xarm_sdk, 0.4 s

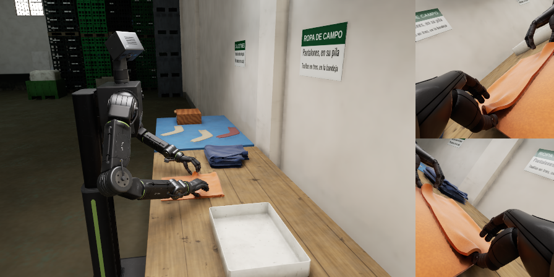R 388 -124 832, 40 43 -81, 69 45 57, 29, tips 13 19 105, 18 60 105, 4 60 105, -10 60 102, -23 62 92. L 388 129 831, 40 -43 -81, -69 45 -57, 29, tips 13 -19 104, 17 -60 105, 3 -60 105, -10 -60 102, -23 -62 92. Base. Camera 234 -1405 1470, 14 95 -28, 99 -15 -1
right.set_servo_cartesian([387.8, -123.8, 831.9, 144.8, -6.8, 127.7])
right.set_gripper_position(307)
right.move_thumb(12.6, 18.5, 104.6)
right.move_index(17.7, 60.2, 105.4)
right.move_middle(3.7, 60.3, 105.0)
right.move_ring(-10.5, 60.0, 102.4)
right.move_little(-23.1, 61.9, 91.7)
left.set_servo_cartesian([387.6, 129.2, 831.4, -144.9, -6.7, -127.5])
left.set_gripper_position(307)
left.move_thumb(12.5, -18.5, 104.2)
left.move_index(17.5, -60.1, 105.2)
left.move_middle(3.4, -60.3, 105.2)
left.move_ring(-10.5, -59.9, 102.4)
left.move_little(-23.2, -61.9, 91.6)
base.move(0.0, 0.0, 0.0)

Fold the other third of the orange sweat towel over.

right.set_servo_cartesian([371.7, -134.5, 842.6, 144.8, -6.7, 127.7])
right.set_gripper_position(305)
right.move_thumb(12.6, 18.7, 104.6)
right.move_index(17.8, 60.1, 105.4)
right.move_middle(3.7, 60.1, 105.0)
right.move_ring(-10.4, 60.1, 102.4)
right.move_little(-22.7, 62.1, 91.3)
left.set_servo_cartesian([372.1, 139.0, 841.9, -144.9, -6.7, -127.5])
left.set_gripper_position(305)
left.move_thumb(12.6, -17.9, 104.1)
left.move_index(17.5, -59.3, 105.1)
left.move_middle(3.4, -60.2, 105.3)
left.move_ring(-10.4, -60.1, 102.4)
left.move_little(-23.1, -62.1, 91.5)
base.move(0.1, 0.0, 0.0)
